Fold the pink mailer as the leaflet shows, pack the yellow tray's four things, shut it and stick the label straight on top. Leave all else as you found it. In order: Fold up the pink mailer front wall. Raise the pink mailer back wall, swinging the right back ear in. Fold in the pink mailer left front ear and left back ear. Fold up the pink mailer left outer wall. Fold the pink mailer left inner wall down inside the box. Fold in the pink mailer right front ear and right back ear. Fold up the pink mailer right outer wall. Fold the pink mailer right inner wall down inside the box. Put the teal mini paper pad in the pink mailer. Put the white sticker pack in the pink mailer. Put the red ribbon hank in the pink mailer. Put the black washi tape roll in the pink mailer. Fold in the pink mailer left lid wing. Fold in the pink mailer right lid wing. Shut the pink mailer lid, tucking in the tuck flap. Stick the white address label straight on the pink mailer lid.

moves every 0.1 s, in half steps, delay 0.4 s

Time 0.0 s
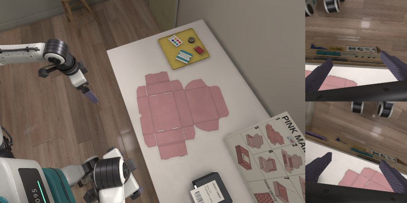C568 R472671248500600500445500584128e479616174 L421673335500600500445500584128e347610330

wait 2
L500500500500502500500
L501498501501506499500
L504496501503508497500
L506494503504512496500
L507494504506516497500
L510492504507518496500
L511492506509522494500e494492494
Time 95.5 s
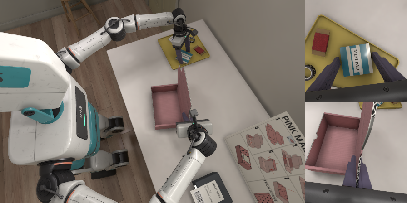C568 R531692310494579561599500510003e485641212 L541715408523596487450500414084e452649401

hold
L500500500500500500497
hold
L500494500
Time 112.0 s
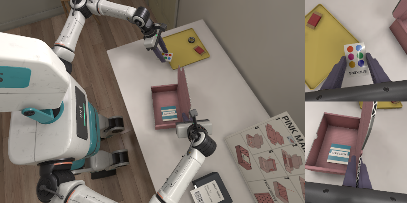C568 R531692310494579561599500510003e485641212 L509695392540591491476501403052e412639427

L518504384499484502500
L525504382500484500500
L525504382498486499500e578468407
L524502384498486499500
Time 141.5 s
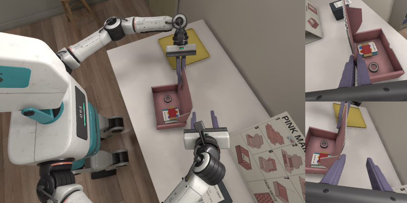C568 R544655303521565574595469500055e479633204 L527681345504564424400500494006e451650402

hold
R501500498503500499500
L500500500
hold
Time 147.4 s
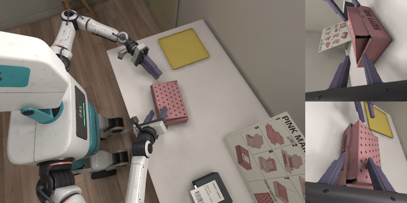C568 R500694317522563575589456511060e474636194 L502692362567529431462593502032e386664433

R496522498500500504500
R500520500499500502500
R500520500
R500514500 L500500500
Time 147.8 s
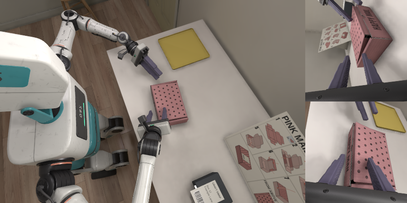C568 R499698317510568573596474511060e476638195 L502692362567529431462593502032e386664433

hold
hold
L498500488492492518468
L498496475485484535500
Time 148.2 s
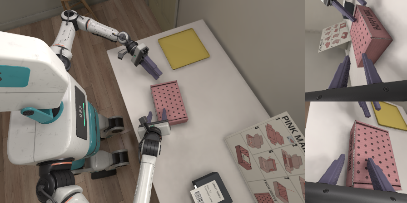C568 R499701317509567573596474512060e476639196 L502692362567529431462593502032e386664433

L499494471482480540500
L499496471481480544500
L499496471480478546500e532488501
L499496471478476549500
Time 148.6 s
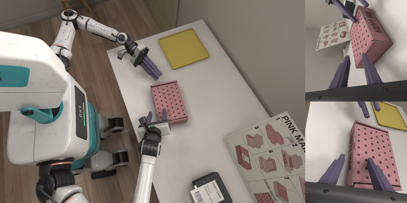C568 R499701317510567574596474512060e476639196 L501691359566533433451587495032e387663433

L501494468476474555500
L500498465474472559500
L500498465474472559500
L499500467474472559500
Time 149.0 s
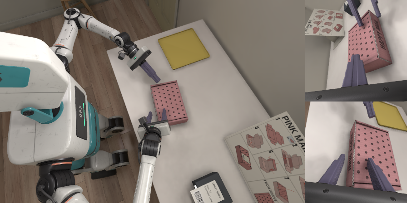C568 R499701317510567574596473512060e476640195 L501690352563546438427563473000e394661433

L501504468475474557500
L501518468481480540500
L501538463490490518500
L499546471
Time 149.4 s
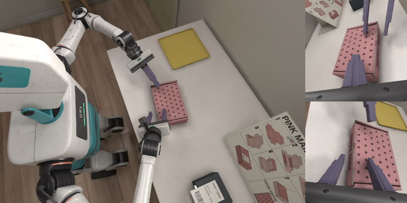C568 R499701317510567573596474512060e476639195 L501690345552561440417520449000e407660431

L501540487e503506499
L501526498
hold
hold
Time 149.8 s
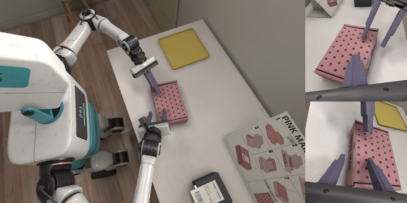C568 R499701317510567574596474512060e476639195 L501697338546564439420500440000e414662429

hold
R500494500
R501482498
R502482501e500516496
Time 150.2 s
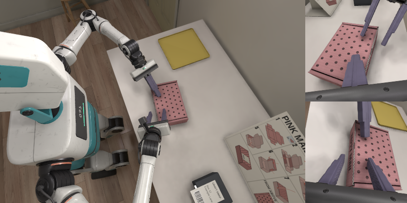C568 R499701317510567574596474511060e476639196 L501698337547563438420501440000e414661429

Re504548491
Re506560492
Re505562493
Re504558500
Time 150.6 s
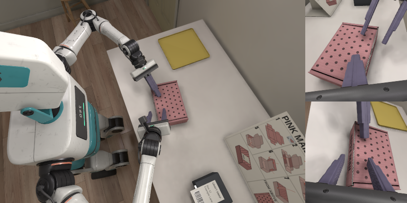C568 R499698316509568573596474512060e476639195 L501698337547563438420501440000e414662429

R502500501e504556500
Re501560503
Re500562504
Re500560511
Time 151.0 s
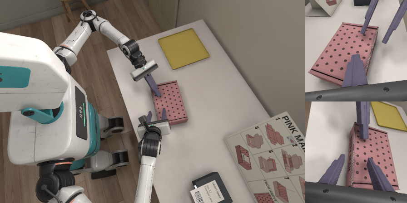C568 R499698316509568573596475512060e477650194 L501698337547563438420501440000e414662429

Re499560513
Re497562516
Re496564520
Re494564524
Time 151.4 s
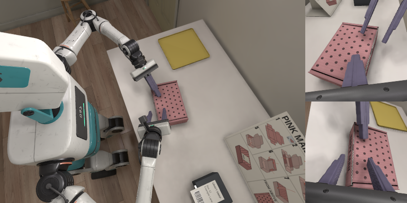C568 R499698316509568573596475512060e477667195 L501698337547563438420501440000e414662429

Re494564530
Re491564535
Re489564541
Re487564545
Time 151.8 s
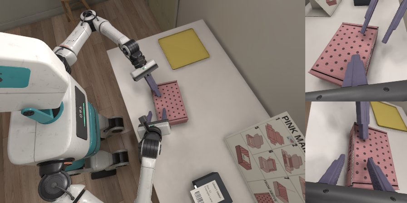C568 R499698316509568573596475512060e476680199 L501698337547563438420501440000e414662429

Re485562550
R503486493500500496466e488544538
R507456475503498488500e499506508
R511446446505494478500e491488461
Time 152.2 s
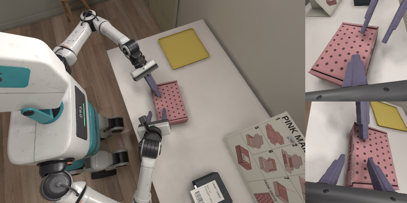C568 R499698316509568573596475512060e475691205 L501698337547563438420501440000e414662429

R516468413508492466500e454498415
R519492392511490459500e415514391
R521500387510488456500e393526399
R523500388510488456500e385526419
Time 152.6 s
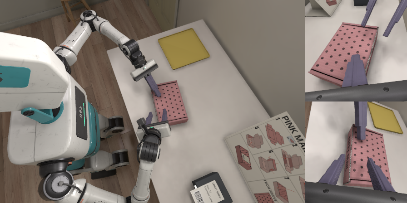C568 R500691310514565575593466513043e472699209 L501698337547563438420500440000e414662429

R523504388510490461500e382516431
R523506388510490463500
R525508387508492466500
R525510387506494470500
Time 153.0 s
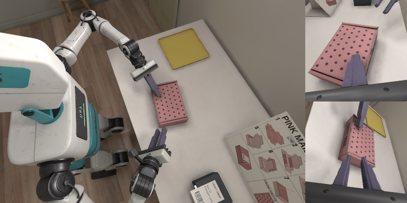C568 R504689286527552581576437516026e450703188 L501698337547563438420500440000e414662429

R525512387508494473500
R527512388508492473500
R529514388508492471500
R533516390508494471500
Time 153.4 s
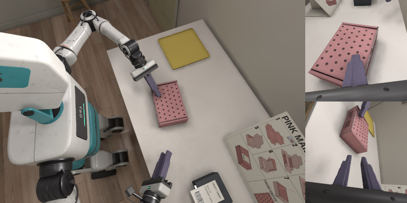C568 R509690263533540586558420515026e433706181 L501698337547563438420500440000e414662429

R538518392506494476500
R549518397504496482500
R562522403505496485500
R557520424503498488500
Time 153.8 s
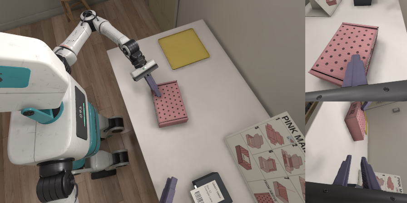C568 R515693235536526590535407512026e426712184 L501698337547563438420500440000e414662429

R531510463
R509504493
hold
hold
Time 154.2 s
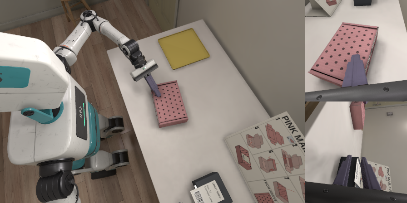C568 R525696216535518592523403510026e434708183 L501698337547563438420501440000e414662429

hold
hold
R504502502
R504504500
